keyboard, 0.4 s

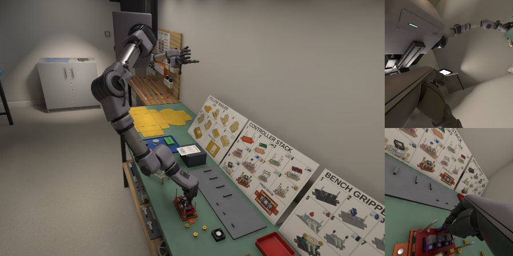R 40 667 700, 13 98 -16, 97 -15 -17, 0, tips 11 46 124, 21 49 125, 5 45 63, -12 43 56, -28 40 51. L 23 230 1453, 87 -19 -46, 49 39 78, 96, tips 15 12 123, 26 -105 124, 5 -106 125, -16 -106 122, -40 -102 103. Base. Camera 727, 3 44 90, 100 -7 0

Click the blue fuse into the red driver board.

R> w1
